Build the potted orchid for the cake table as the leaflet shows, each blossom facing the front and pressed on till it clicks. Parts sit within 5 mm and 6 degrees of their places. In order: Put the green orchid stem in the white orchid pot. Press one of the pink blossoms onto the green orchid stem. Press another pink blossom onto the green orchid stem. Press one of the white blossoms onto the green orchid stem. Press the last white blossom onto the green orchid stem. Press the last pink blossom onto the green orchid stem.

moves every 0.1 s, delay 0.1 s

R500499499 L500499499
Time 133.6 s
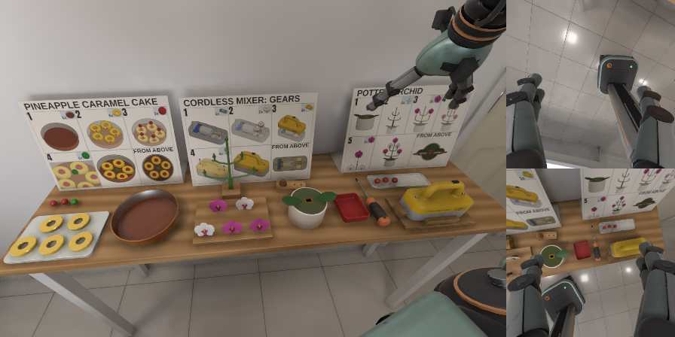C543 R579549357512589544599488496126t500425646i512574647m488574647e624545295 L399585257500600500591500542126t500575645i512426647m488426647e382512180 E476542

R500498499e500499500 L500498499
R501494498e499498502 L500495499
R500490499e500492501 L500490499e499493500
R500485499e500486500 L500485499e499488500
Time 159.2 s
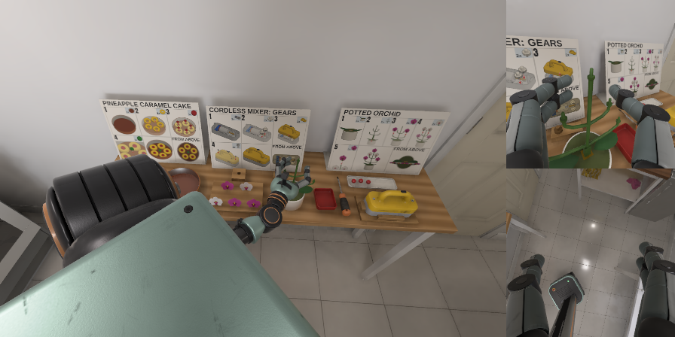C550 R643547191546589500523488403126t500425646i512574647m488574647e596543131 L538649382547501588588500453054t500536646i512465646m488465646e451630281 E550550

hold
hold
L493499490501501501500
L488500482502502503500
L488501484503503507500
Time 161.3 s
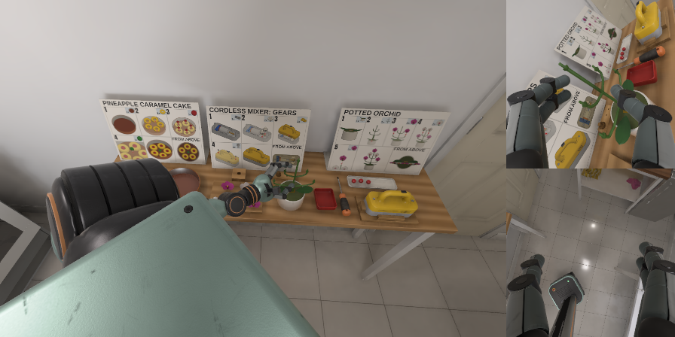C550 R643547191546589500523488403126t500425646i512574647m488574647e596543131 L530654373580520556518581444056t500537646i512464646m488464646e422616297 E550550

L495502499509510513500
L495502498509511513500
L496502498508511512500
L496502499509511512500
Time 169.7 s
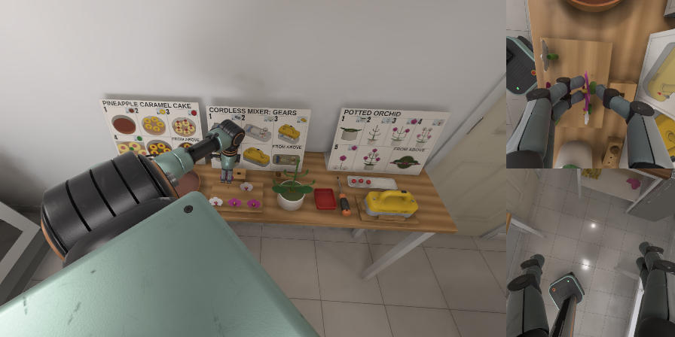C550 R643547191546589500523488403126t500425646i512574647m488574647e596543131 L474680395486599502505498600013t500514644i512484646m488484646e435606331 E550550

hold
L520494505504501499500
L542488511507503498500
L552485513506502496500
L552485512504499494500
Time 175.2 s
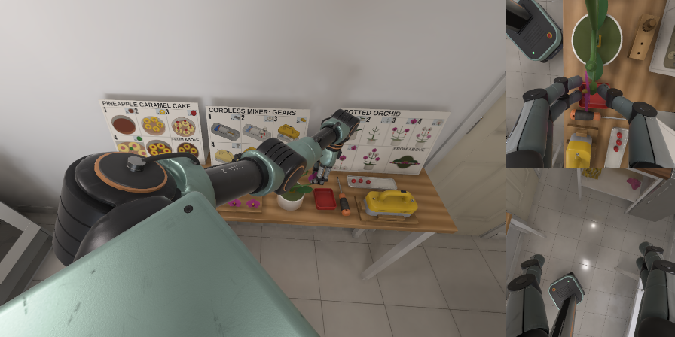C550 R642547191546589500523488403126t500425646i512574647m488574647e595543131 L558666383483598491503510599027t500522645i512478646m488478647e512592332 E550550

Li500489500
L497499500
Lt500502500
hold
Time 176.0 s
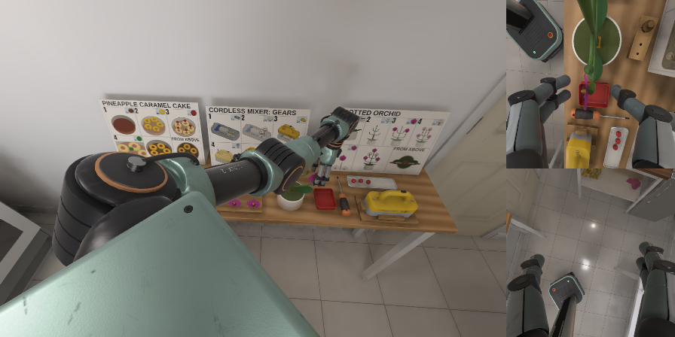C550 R642547191546589500523488403126t500425646i512574647m488574647e595543131 L557661384485598489502511599055t500537645i512465646m488464647e511592333 E550550

L491463515496494492500
L485460521497493490500
L480463524498493489500
L473470526501494489500
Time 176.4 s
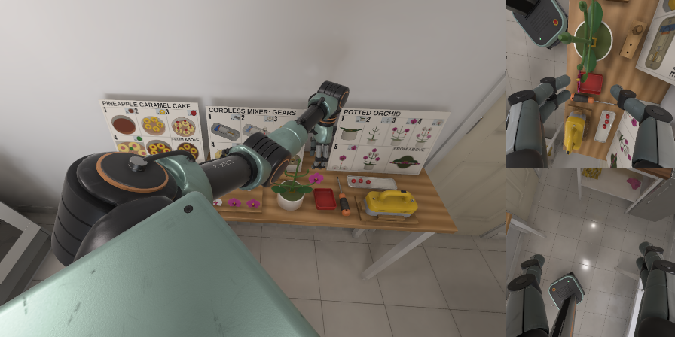C550 R642547191546589500523488403126t500425646i512574647m488574647e595543131 L554647391498599485495515599055t500537645i512465646m488464647e505593337 E550550

L466478527505494488500
L460491522509496489500
L458502516511499491500
L457512507511502493500
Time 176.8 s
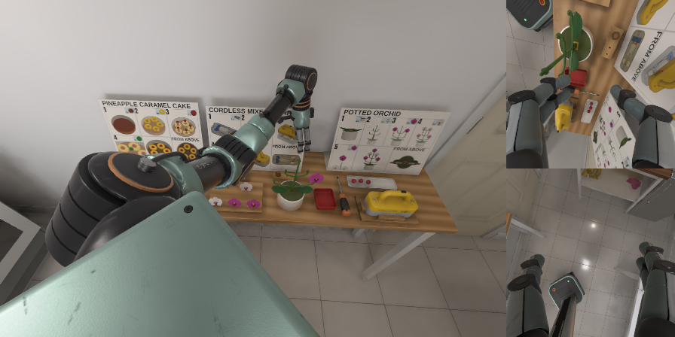C550 R642547191546589500523488403126t500425646i512574647m488574647e595543130 L539640401515599495490507599055t500537645i512465646m488464647e487599342 E550550

L458520499510505494500
L459527489507508495500
L464529482504510495500
L468531477501510496500
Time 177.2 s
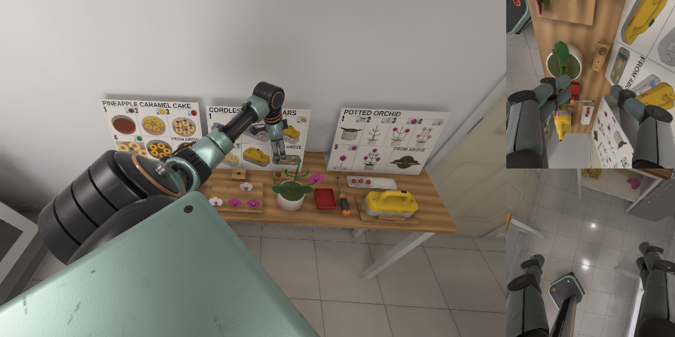C550 R643547191546589500523488403126t500425646i512574647m488574647e596543131 L521651399524597506501493600055t500537645i512465646m488464647e453607337 E550550

L469532474499509496500
L472532473498507495500
L473533471497505494500
L473533470496502494500
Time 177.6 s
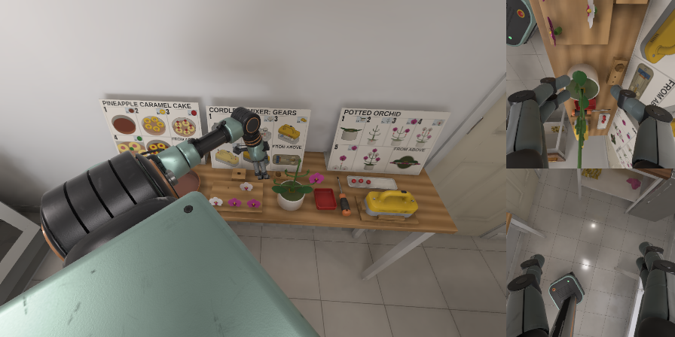C550 R643547191546589500523488403126t500425646i512574647m488574647e596543131 L510664388530595502511495599055t500537645i512465646m488464647e437605333 E550550

L472532471496500494500
L472531472497497493500
L474529474498494493500
L483518483498495495500
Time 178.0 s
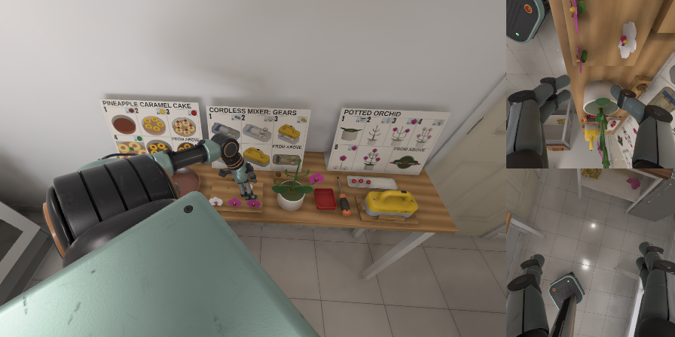C550 R643547191546589500523488403126t500425646i512574647m488574647e596543131 L497680374541591498507499600055t500537645i512465646m488464647e418599325 E550550

L495504494
L500499499500500500500
hold
hold
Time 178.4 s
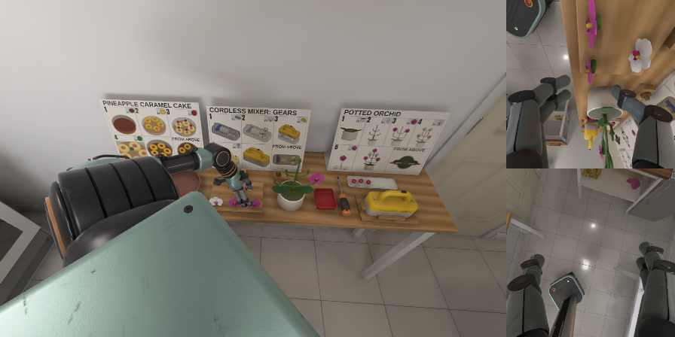C550 R643547191546589500523488403126t500425646i512574647m488574647e596543131 L496681373542591499506499600055t500537645i512465646m488464647e417598325 E550550

hold
hold
L500506499t500495500i500505500m500505500
L502514500
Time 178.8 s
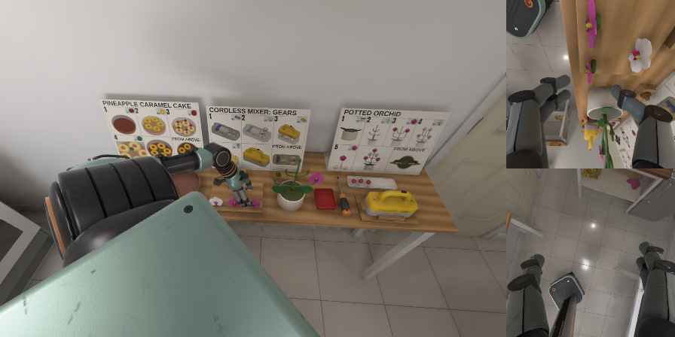C550 R643547191546589500523488403126t500425646i512574647m488574647e596543131 L497682373542591498506499600054t500536645i512465646m488465647e418599324 E550550

L504517501500500499500i500505500m500505500
L504518500t500495500i500505500m500505500
L503518499t500495500i500505500m500505500
L503516499i500505500m500505500
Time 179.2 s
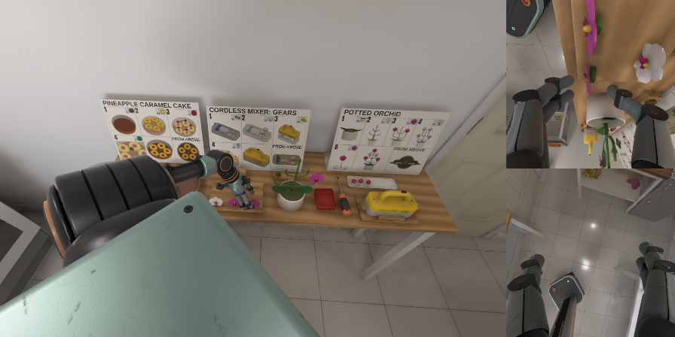C550 R643547191546589500523488403126t500425646i512574647m488574647e596543131 L498690373543590498506499600042t500530645i512471647m488471647e423607320 E550550

L502513499t500495500i500505500m500505500
L501510500t500496500i500505500m500505500
L501506500t500496500i500505500m500505500
L501503500t500496500i500505500m500505500
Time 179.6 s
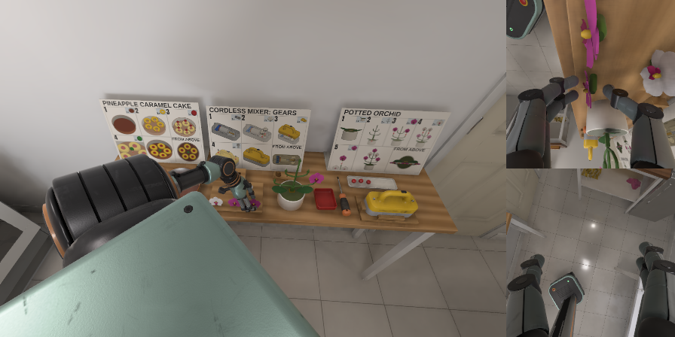C550 R643547191546589500523488403126t500425646i512574647m488574647e596543131 L499695373543590498506499600031t500525645i512477646m488477647e427611318 E550550

L500501499t500496500i500505500m500505500
Lt500496500i500505500m500505500
Lt500496500i500505500m500505500
Lt500496500i500505500m500505500
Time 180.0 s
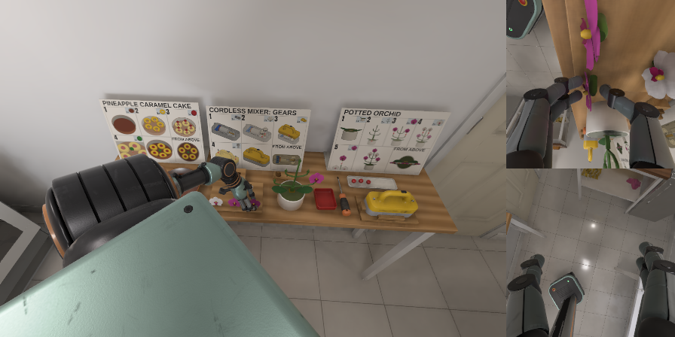C550 R643547191546589500523488403126t500425646i512574647m488574647e596543131 L500696373543590498506499600020t500520645i512483647m488482647e428611318 E550550

Lt500496500i500505500m500505500
Lt500501500i500501500m500505500
L499494500t500494498i500505498m500505498
L499488500t500481492i500514494m500514494
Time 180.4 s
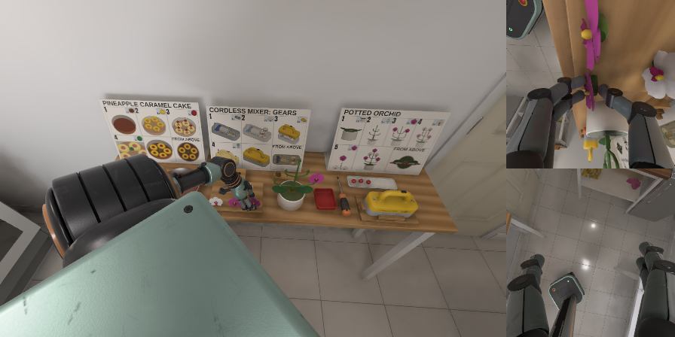C550 R643547191546589500523488403126t500425646i512574647m488574647e596543131 L500695373543590498506499600017t500519646i512485647m488485647e428611318 E550550

L499481500t500469484i500523489m500522489
L499475500t500468481i500525487m500524487
L501471499500499500500t500469481i500526487m500526487
L502471499t500469482
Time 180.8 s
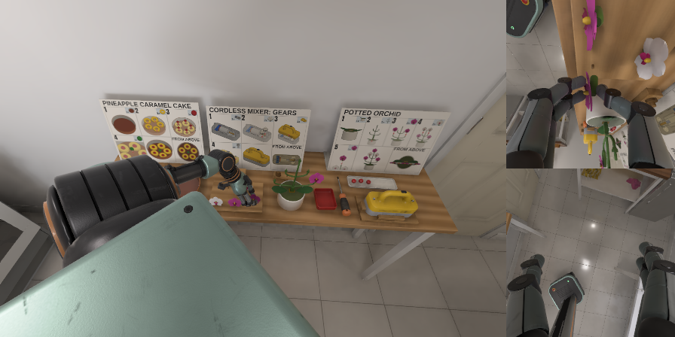C550 R643547191546589500523488403126t500425646i512574647m488574647e596543131 L500685373543590499505499600013t500515644i512486646m488486646e421604322 E550550

L501481500t500470483
L500493500
hold
hold
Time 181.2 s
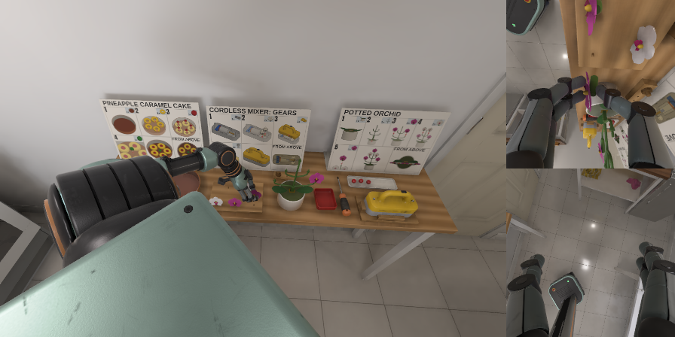C550 R643547191546589500523488403126t500425646i512574647m488574647e596543131 L500680373543590499505499600012t500515644i512486646m488486647e419601324 E550550

hold
hold
L509484504500498502500
L520469510501497504500
L526464512499497504500
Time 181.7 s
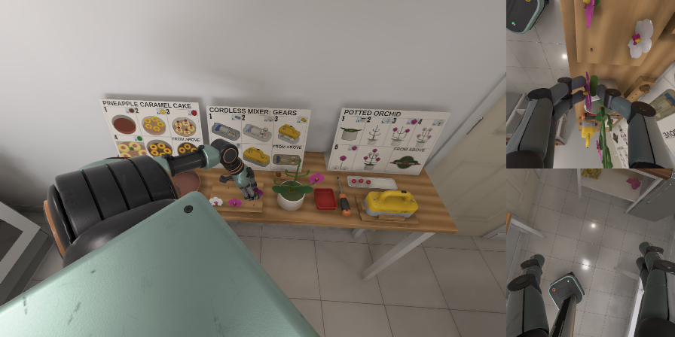C550 R643547191546589500523488403126t500425646i512574647m488574647e596543131 L505674376540592500503499600012t500515644i512486646m488486647e422601326 E550550

L528466513497496502500
L528469514495496498500
L527474513493496496500
L517484508495497497500
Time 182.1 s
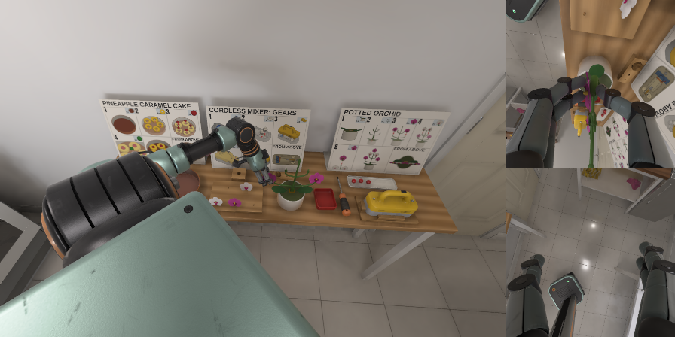C550 R643547191546589500523488403126t500425646i512574647m488574647e596543131 L515662381540591497497504600012t500515644i512486646m488486647e429604330 E550550

L505495502
hold
hold
L501500499
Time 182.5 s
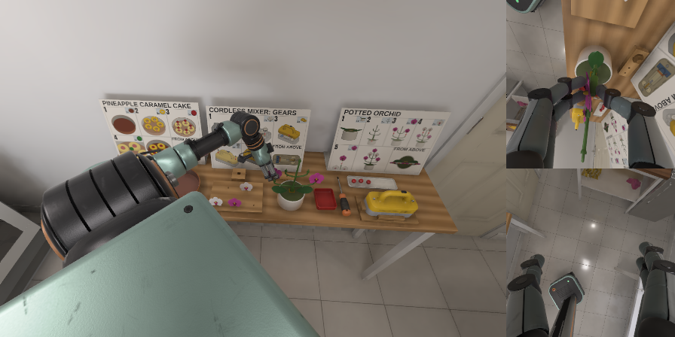C550 R643547191546589500523488403126t500425646i512574647m488574647e596543131 L518660382542591495496508600012t500515644i512486646m488486647e435605332 E550550

L504501500500501501500
L504503500t500471484i500527487m500527486
L501504500
L499505499500500501500
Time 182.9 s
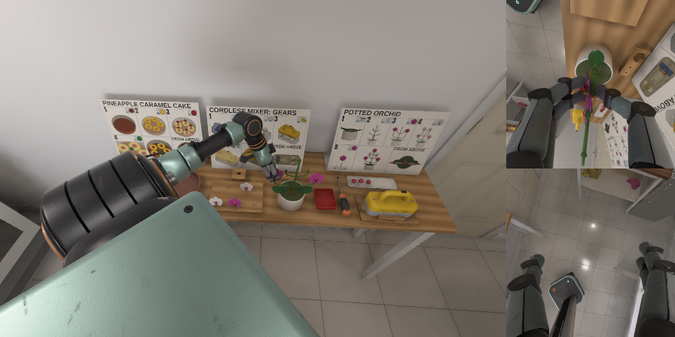C550 R643547191546589500523488403126t500425646i512574647m488574647e596543131 L520661382541591494496508600012t500515644i512486646m488486646e437607331 E550550

L498506499
L498506499
L499507500
L499508500
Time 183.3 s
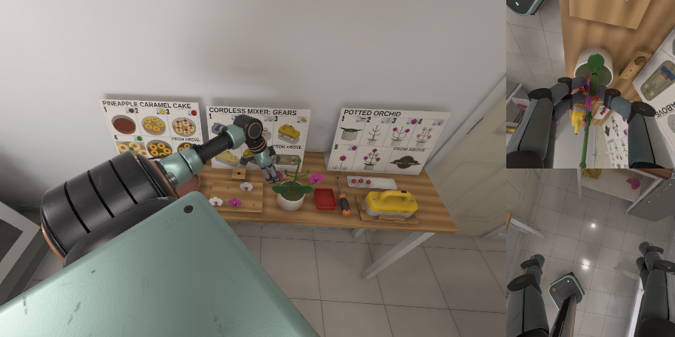C550 R643547191546589500523488403126t500425646i512574647m488574647e596543131 L520664382540591495496508600012t500515644i512486646m488486646e439609330 E550550

L499507499
L499504499
hold
L501500500
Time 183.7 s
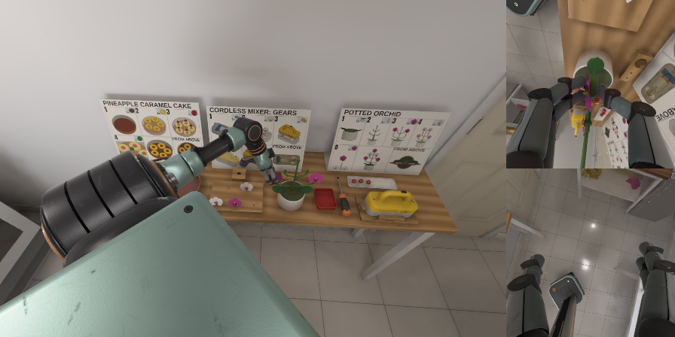C550 R643547191546589500523488403126t500425646i512574647m488574647e596543131 L519666383540591495496507600012t500515644i512486646m488486646e440609330 E550550

L501497500
L501495500
L500495499
L499495499
